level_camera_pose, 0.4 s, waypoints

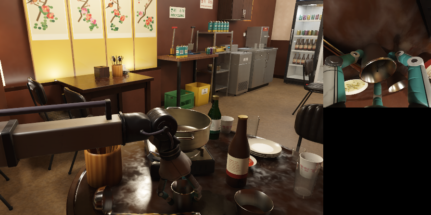R 68 468 610, 28 95 10, 90 -30 31, 60, tips 0 -42 146, 30 20 145, -30 19 145. Camera 513, 0 31 95, 100 0 0
R517617403528595510590470531060t500500500i500500500m500500500

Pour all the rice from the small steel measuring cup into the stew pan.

R517617403528595510590470531092t500486500i517508501m484508501
